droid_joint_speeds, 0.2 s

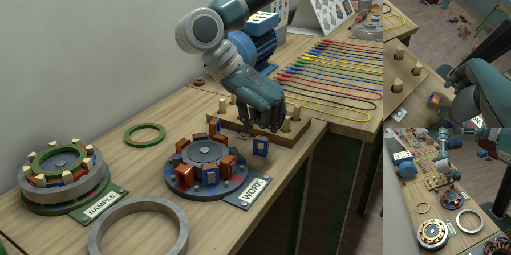R joints 99 26 -113 93 120 -101 -129, 433 -104 72, 4 -15 -99, -97 -25 0, 20, tips 16 22 124, 16 71 125, 6 43 74, -10 40 65, -21 39 59. Torso joints 606. Base. Camera 180 420 418, 54 -66 -51, -79 -60 -6

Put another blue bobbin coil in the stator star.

[-0.06, -0.04, -0.04, -0.03, -0.07, 0.01, 0.04, 0.77, -0.005, -0.051, 0.010, -0.010, 0.051, 0.010, 0.000, 0.000, 0.015, 0.000, 0.000, 0.015, 0.002, -0.005, 0.016, 0.000, 0.000, 0.000, 0.00]
